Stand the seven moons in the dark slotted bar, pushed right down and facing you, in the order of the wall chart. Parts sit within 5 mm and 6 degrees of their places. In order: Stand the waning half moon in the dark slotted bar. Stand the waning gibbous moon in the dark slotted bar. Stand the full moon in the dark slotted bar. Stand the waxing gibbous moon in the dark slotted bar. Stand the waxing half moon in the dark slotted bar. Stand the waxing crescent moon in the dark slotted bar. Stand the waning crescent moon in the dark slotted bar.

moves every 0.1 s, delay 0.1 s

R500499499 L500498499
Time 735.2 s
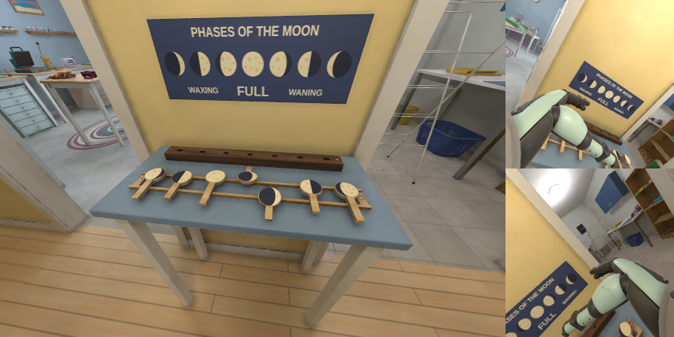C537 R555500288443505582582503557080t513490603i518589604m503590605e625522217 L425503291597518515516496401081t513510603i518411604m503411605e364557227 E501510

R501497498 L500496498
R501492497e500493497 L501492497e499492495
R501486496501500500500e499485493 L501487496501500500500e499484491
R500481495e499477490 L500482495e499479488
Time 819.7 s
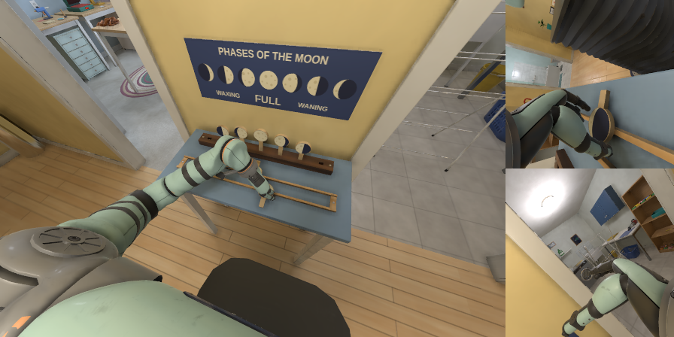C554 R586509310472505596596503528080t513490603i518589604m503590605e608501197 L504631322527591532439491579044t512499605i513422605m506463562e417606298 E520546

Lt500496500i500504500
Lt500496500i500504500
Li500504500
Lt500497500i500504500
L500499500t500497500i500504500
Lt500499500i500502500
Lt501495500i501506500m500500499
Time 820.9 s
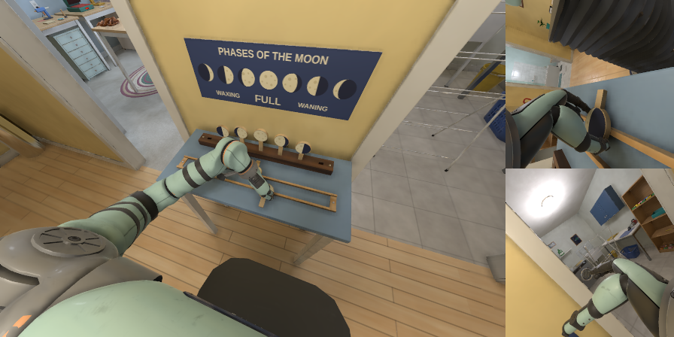C554 R586509310472505596596503527080t513490603i518589604m503590605e608501197 L503633322527591532439491579033t512493605i513430606m506463558e416606297 E520546

L499499499i501511499m500500497
hold
L499499499
Lm500500498
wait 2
L499487499m500499498e501499502
L496475501502500499500
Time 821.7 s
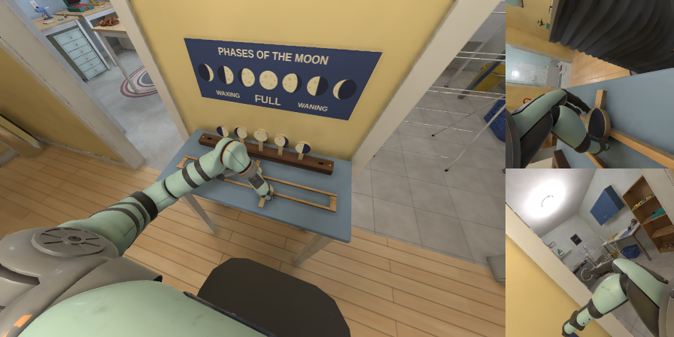C554 R586509310472505596596503527080t513490603i518589604m503590605e608501197 L503633322527591532439491579033t512493604i513430605m506463554e416606297 E520546

L484470509509500497500
L471471517516500495500
L462476524519500493500
L457483528521500493500
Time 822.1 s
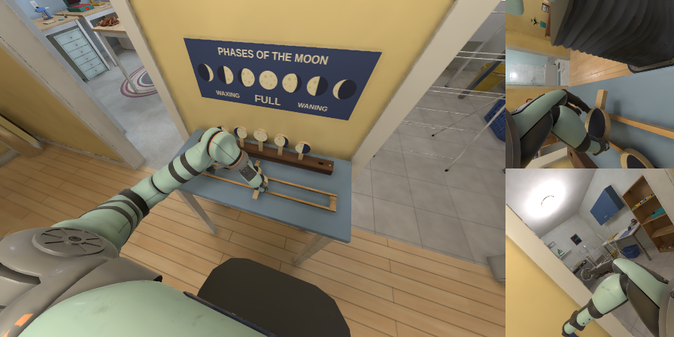C554 R586509310472505596596503528080t513490603i518589604m503590605e607501197 L497621326531585543438483577034t512493604i513430605m506462552e409603297 E520546

L456488530522500493500
L456491530523500492500e471500465
L455493530523499492500e477504462
L455494530523499493500e482504464
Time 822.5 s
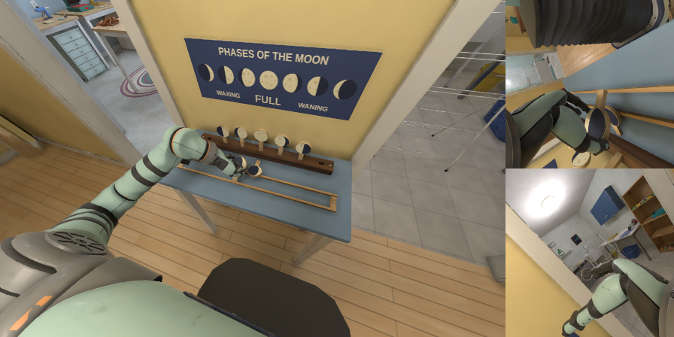C554 R586509310472505596596503528080t513490603i518589604m503590605e608501197 L478615340541562567436467569034t512493604i513430605m506462552e394600285 E520546

L455495529524499493500
L455497530524499492500
L458498533523499492500
L461498537523499492500
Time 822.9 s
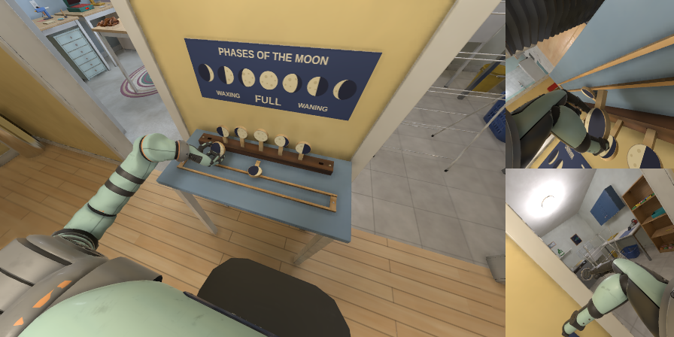C554 R586509310472505596596503528080t513490603i518589604m503590605e608501197 L459612355546530584431453555034t512493604i513430605m506462552e388602271 E520546

L466500542523499492500
L473501545523499493500e525516515
L485505542519498494500
L496508537514498495500
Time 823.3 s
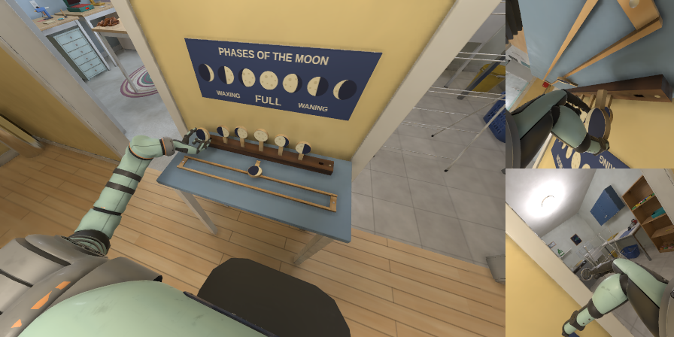C554 R586509310472505596596503528080t513490603i518589604m503590605e608501197 L444610374548494588425446538034t512493604i513430605m506462552e394607273 E520546

L502509528509499497500
L505509518504499498500
L505505508
hold
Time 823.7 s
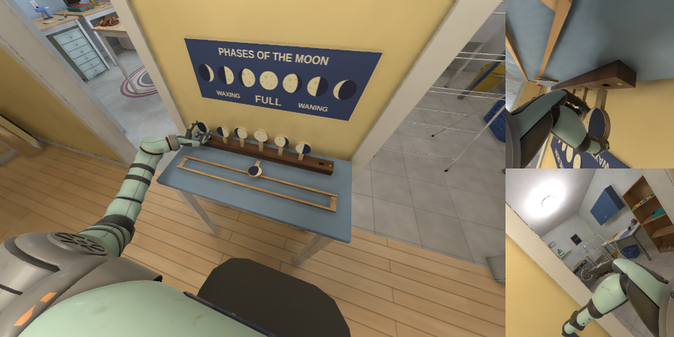C554 R586509310472505596596503527080t513490603i518589604m503590605e608501197 L444614387546479586421446529034t512493604i513430605m506462552e403609282 E520546

L501499499
hold
hold
L501501500501501500500
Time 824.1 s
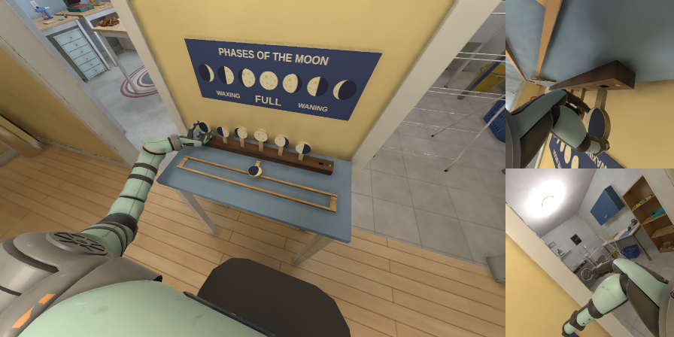C554 R586509310472505596596503527080t513490603i518589604m503590605e608501197 L444615387546479586421446528034t512493604i513430605m506462552e404609283 E520546

L501503500
L500503500
L500503499
L500504499
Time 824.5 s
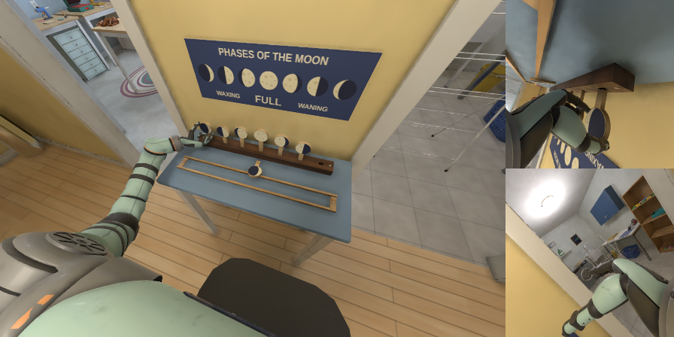C554 R586509310472505596596503527080t513490603i518589604m503590605e608501197 L444616388546478586421446529034t512493604i513430605m506462552e405610283 E520546

L500504499
L500504499
L500504499
L500504499
